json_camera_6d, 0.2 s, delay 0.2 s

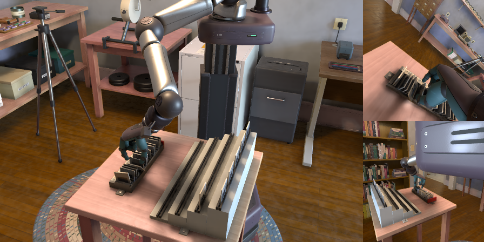R -149 119 1087, -2 86 51, -94 -18 28, 22, tips 15 21 125, 15 73 125, 7 44 74, -10 41 66, -21 39 59. Base. Camera 720, 2 -86 -51
{"arm": {"position": [-0.149, 0.119, 1.087], "rotation": [-0.331, 0.479, -0.813, -0.943, -0.182, 0.277], "gripper": 0.022, "thumb": [0.015, 0.021, 0.125], "index": [0.015, 0.073, 0.125], "middle": [0.007, 0.044, 0.074], "ring": [-0.010, 0.041, 0.066], "little": [-0.021, 0.039, 0.059]}, "base": [0.000, 0.000, 0.000]}

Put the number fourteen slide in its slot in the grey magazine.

{"arm": {"position": [-0.142, 0.124, 1.082], "rotation": [-0.346, 0.474, -0.810, -0.938, -0.205, 0.281], "gripper": 0.036, "thumb": [0.015, 0.012, 0.125], "index": [0.015, 0.082, 0.125], "middle": [0.007, 0.044, 0.074], "ring": [-0.010, 0.041, 0.066], "little": [-0.021, 0.039, 0.059]}, "base": [0.000, 0.000, 0.000]}
